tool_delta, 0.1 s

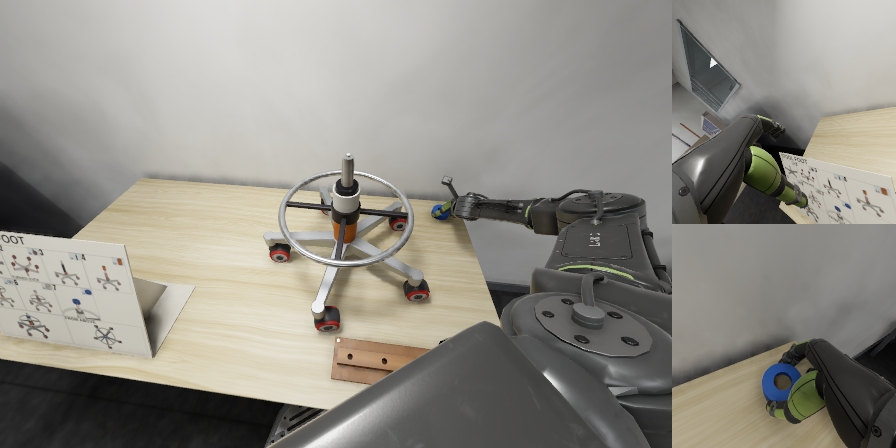R 407 611 618, -28 87 41, 82 -1 57, 54, tips 16 12 125, 24 80 125, 7 83 125, -10 40 62, -21 39 56. L -516 168 185, -25 91 34, 54 42 -73, 96, tips 15 8 124, 24 -102 125, 7 -102 125, -10 -40 66, -22 -39 60. Base. Head -25 48. Camera 631, 0 74 67, 100 0 0

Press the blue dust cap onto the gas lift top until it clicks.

R500500501500500500485t502541488i498479496m500479495r500500497l500501498 L500500500500500500499t500500500i500500501m500500500r500500500l500500500 E500500
